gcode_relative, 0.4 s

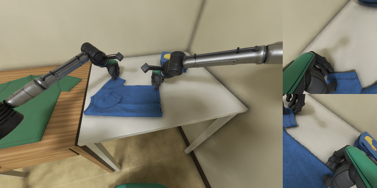R 602 -74 15, -2 7 -100, 99 15 -1, 22, tips 15 29 124, 21 65 125, 4 67 125, -13 65 122, -28 67 110. L 682 148 15, -2 -6 -100, -99 15 1, 23, tips 15 -29 124, 21 -66 125, 4 -67 125, -13 -65 122, -28 -67 109. Base. Head 0 34. Camera 185 0 406, 68 0 -74, 0 -100 0

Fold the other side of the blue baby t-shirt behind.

T1 G91 G1 X-3.4 Y-1.0 Z-0.7 A0.0 B0.0 C0.0 S0.0
T1 M100 (thumb) 1.5 17.2 -4.9
T1 M100 (index) 0.0 -8.5 -1.9
T1 M100 (middle) 0.0 -3.7 -1.4
T1 M100 (ring) 0.0 -2.2 0.1
T1 M100 (little) 0.1 -2.5 0.0
T2 G91 G1 X-3.9 Y0.8 Z-0.7 A0.0 B0.0 C0.0 S0.0
T2 M100 (thumb) 2.0 -16.9 -4.6
T2 M100 (index) 0.0 8.5 -1.7
T2 M100 (middle) 0.0 4.7 -0.8
T2 M100 (ring) 0.0 3.7 0.1
T2 M100 (little) -0.2 3.3 0.0
